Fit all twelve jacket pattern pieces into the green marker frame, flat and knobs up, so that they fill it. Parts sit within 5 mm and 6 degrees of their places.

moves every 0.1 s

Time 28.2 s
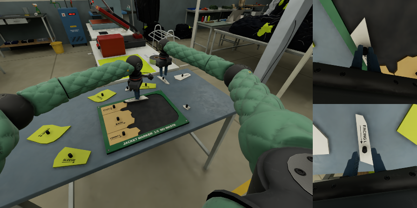C539 R508624485500600500417500445030e588572385 L466626418500600500482500402011e384568321

R500506499 L499501499
R500509499 L499503499
R499509499 L499504498
R499508498 L496503498
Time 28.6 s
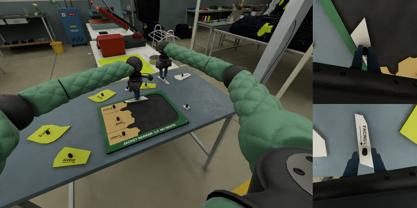C539 R508628485500600500417500445030e588574385 L466628418500600500482500402011e384569321

R500506498 L493501497
R500503498 L492500498
R500501499500500500470 L495499498499500500519
L498499498
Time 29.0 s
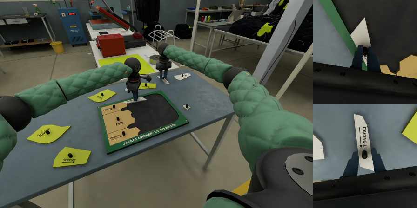C539 R508630485500600500417500445030e588575385 L464629418500600500483500402017e382569320

L499499499500500500500
hold
hold
hold
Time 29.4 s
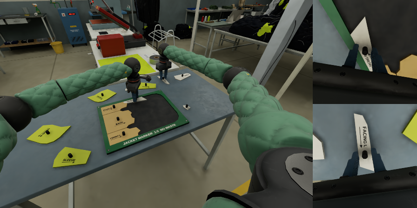C539 R508630485500600500417500445030e588575385 L463629418500600500483500402030e382569320

hold
hold
R499496498 L500496498
R499489498e489498504 L500487498
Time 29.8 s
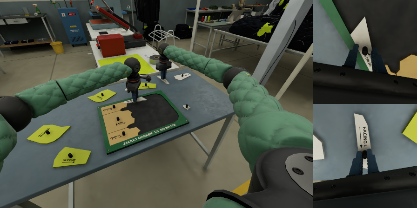C539 R508630485500600500417500445011e588575385 L463629418500600500483500402030e382569320

R500481497e491494504 L499478499
R499475492500502500500e495494502 L496474504
R498474485500505500500e499495501 L492475512
R497477474500509500500 L487481523
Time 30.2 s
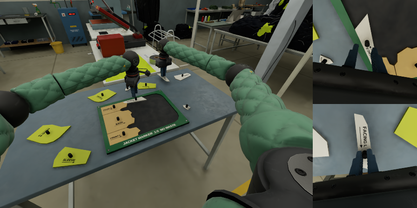C539 R508622483500600500415500448011e590571385 L462620420500600500482500402030e383564321

R495482464500513500500 L481487533
R493491452500517500500 L474492545
R492495442499520500500 L469496552
R492498437499522500500 L470502549
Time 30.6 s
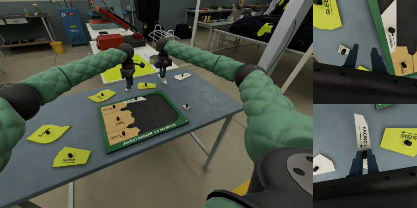C539 R506618465500600501405501468011e601571381 L452617438500600499483499402030e393561325

R491498436499523501500e520504490 L476507539
R490498436499522501500 L484514525
R491498436499522500500 L489518514
R491499436499522500500 L494514506
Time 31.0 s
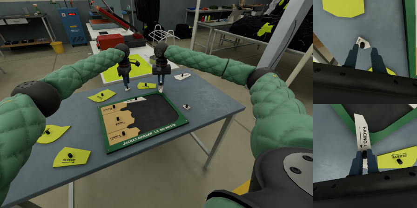C539 R502618439500600501400500499011e611572375 L445622450500600499483499402030e404562329

R491498438499522500500
R491499436499523500500e509503494
R491499436500523500500
R491498436500522500500
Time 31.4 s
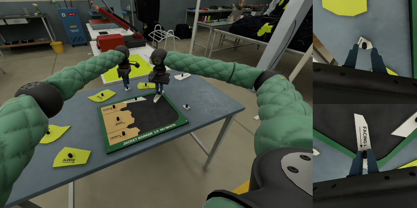C539 R499618414500600501405500530011e617572372 L444624451500600500483500402030e405563329

R491498438499522501500
R490499437499522501500 L500499498
R490499437499522500500
R491499436499522500500e497504501
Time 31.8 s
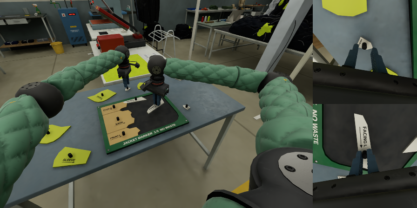C539 R495618390500600501418499558011e619574370 L444624451500600500483500402030e406563330

R491499439499522500500
R492501446499519500500
R493505457499515500500
R495509469499511500500
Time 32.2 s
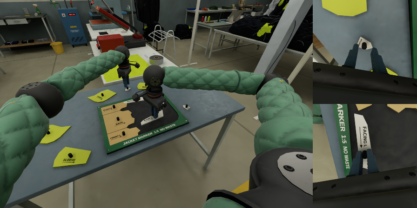C539 R492619368500600500437500577011e617576372 L444624452500600500483500402030e406563330

R497512481500507500500
R499514491
R500516495
R500510498
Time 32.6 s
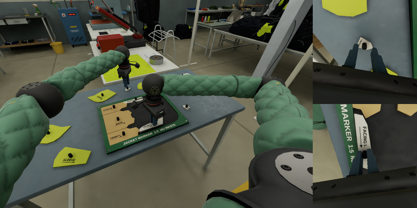C539 R492625363500600500442500581011e616579371 L444624452500600500483500402030e406563330

hold
hold
hold
R499500499 L500502498
R499502499 L500506499
